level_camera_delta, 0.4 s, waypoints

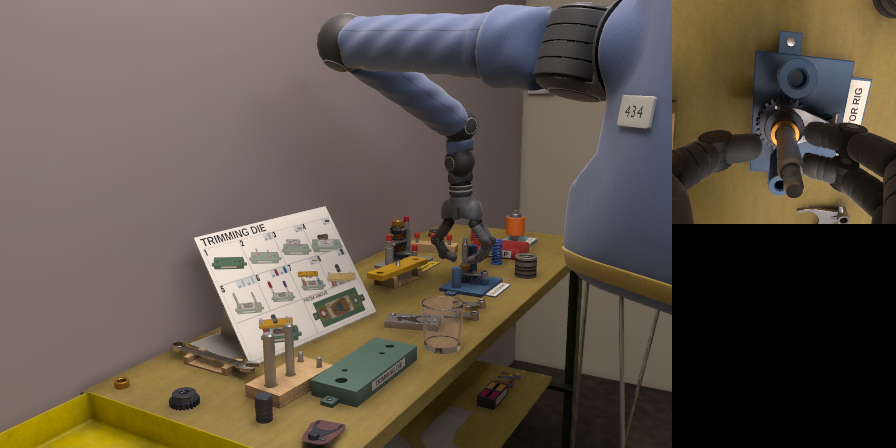R 324 505 1782, 5 100 -2, 86 -5 -51, 34, tips 0 -30 159, 15 26 160, -15 26 160. Base. Camera 573, -1 22 98, 100 3 0

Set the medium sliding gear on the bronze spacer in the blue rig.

R425447417552496517513t500495500i500508500m500508500 B500500499
